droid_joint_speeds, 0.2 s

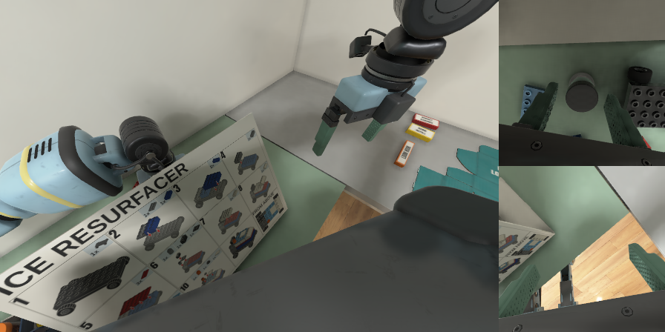R joints 16 131 29 131 126 -72 51, 366 -280 244, 0 0 -100, 0 -100 0, 110. L joints 107 27 -83 104 -103 94 88, 484 91 47, 1 1 -100, -21 98 1, 58. Torso joints 345. Base. Camera 205 -24 477, 57 -20 -80, -33 -95 0

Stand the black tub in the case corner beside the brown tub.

[0.00, 0.00, 0.00, 0.00, 0.00, 0.00, 0.00, 0.00, 0.00, 0.00, 0.00, -0.01, 0.00, 0.00, 0.00, 0.70, 0.000, 0.000, 0.000, 0.00]
